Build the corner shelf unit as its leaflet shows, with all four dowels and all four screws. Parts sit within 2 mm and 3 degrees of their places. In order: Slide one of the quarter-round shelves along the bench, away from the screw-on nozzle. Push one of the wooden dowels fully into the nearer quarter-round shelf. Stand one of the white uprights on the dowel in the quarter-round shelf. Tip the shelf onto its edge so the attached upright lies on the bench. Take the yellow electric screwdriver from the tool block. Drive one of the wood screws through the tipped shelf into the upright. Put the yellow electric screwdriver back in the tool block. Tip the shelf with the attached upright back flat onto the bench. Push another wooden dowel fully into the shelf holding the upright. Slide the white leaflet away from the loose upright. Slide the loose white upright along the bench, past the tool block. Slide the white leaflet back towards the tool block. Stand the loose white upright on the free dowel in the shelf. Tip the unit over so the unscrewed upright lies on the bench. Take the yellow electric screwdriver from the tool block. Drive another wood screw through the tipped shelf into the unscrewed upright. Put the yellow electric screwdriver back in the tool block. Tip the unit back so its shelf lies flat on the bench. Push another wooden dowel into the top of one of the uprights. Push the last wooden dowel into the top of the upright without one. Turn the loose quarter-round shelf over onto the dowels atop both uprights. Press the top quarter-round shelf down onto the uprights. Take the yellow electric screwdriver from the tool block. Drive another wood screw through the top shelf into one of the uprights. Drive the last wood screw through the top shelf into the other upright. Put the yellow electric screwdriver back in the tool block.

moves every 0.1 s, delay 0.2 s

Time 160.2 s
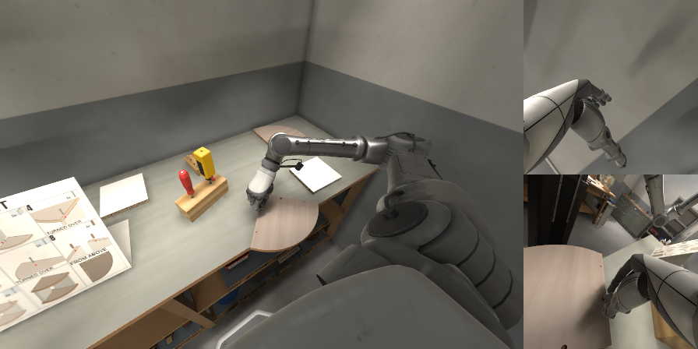C546 R499638345496600495440494420000t518540622i519560624m507548572r489545565e596578347 L316530286436565540539573444104t509510633i525388635m507387635r489387631e364597225 E467545

R501501499
R501503499
hold
R500501500
hold
hold
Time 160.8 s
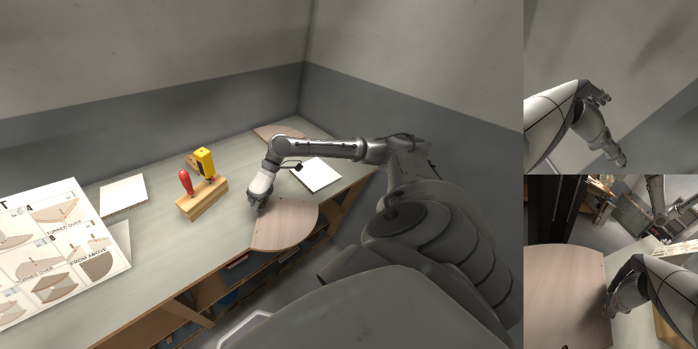C546 R499639345496600495440494420000t518540622i519560624m507548572r489545565e596579347 L316530286436565540539573444104t509510633i525388635m507387635r489387631e364597225 E467545

Rt500505499i501495498m500500501
R501500499t500505499
R501501499i501494497m500500499r500500499
Rt500505498
R500501499t500505498m500500498r500500498
